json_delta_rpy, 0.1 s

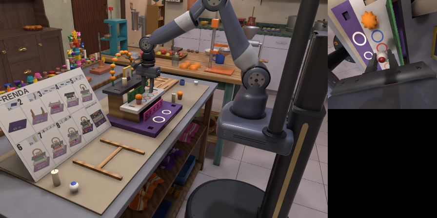R 533 93 153, 0 0 -100, 100 -5 0, 30. Base. Camera 14 1088 595, 36 -83 -44, -91 -41 4

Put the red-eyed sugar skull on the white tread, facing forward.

{"arm": {"position": {"x": 0.8, "y": 2.0, "z": -4.3}, "rotation": {"roll": 0.1, "pitch": 0.0, "yaw": 0.6}, "grip": 0.23}}
